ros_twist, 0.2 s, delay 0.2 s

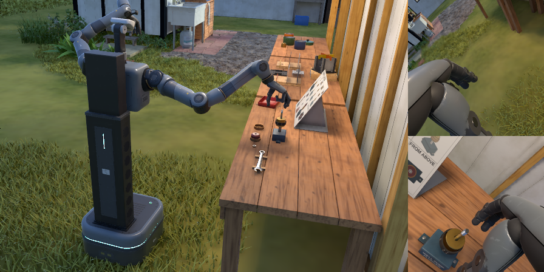R 137 -860 1048, -1 0 -100, 17 -98 0, 69, tips 17 4 124, 27 89 125, 6 90 124, -13 40 67. L 578 185 1253, 0 0 -100, -100 -1 0, 96, tips 17 13 122, 29 -106 123, 6 -107 125, -18 -107 121. Base. Camera -1840 -1071 1719, 87 27 -41, 31 -95 4

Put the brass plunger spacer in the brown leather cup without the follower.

right_twist: {linear: {x: 0.011, y: -0.020, z: -0.111}, angular: {x: 0.00, y: 0.00, z: 0.00}}
right_gripper: {position: 0.070}
right_thumb: {thumb_x: 0.000, thumb_y: 0.000, thumb_z: 0.000}
right_index: {index_x: 0.000, index_y: 0.000, index_z: 0.000}
right_middle: {middle_x: 0.000, middle_y: 0.000, middle_z: 0.000}
right_ring: {ring_x: 0.000, ring_y: 0.000, ring_z: 0.000}
left_twist: {linear: {x: 0.000, y: 0.000, z: 0.000}, angular: {x: 0.00, y: 0.00, z: 0.00}}
left_gripper: {position: 0.096}
left_thumb: {thumb_x: 0.000, thumb_y: 0.000, thumb_z: 0.000}
left_index: {index_x: 0.000, index_y: 0.000, index_z: 0.000}
left_middle: {middle_x: 0.000, middle_y: 0.000, middle_z: 0.000}
left_ring: {ring_x: 0.000, ring_y: 0.000, ring_z: 0.000}
cmd_vel: {linear: {x: 0.000, y: 0.000}, angular: {z: 0.00}}
